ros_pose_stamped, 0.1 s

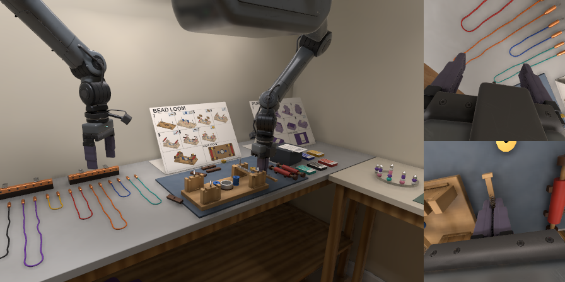R 243 -334 39, 0 0 -100, 0 -100 0, 7. L 390 240 160, 0 0 -100, 72 -70 0, 94. Base. Camera -459 417 457, 78 -56 -28, -57 -82 2
right_pose: {position: {x: 0.2431, y: -0.3335, z: 0.0388}, orientation: {x: -1.000, y: -0.001, z: -0.001, w: 0.002}}
right_gripper: {position: 0.0072}
left_pose: {position: {x: 0.3895, y: 0.2400, z: 0.1598}, orientation: {x: 0.921, y: 0.390, z: 0.001, w: 0.001}}
left_gripper: {position: 0.0940}
base: {forward: 0.0000, left: 0.0000, turn_left: 0.000}

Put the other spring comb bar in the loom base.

right_pose: {position: {x: 0.2434, y: -0.3220, z: 0.0800}, orientation: {x: -1.000, y: 0.000, z: 0.000, w: 0.015}}
right_gripper: {position: 0.0045}
left_pose: {position: {x: 0.3897, y: 0.2394, z: 0.1597}, orientation: {x: 0.921, y: 0.390, z: 0.001, w: 0.001}}
base: {forward: -0.0001, left: 0.0000, turn_left: 0.000}
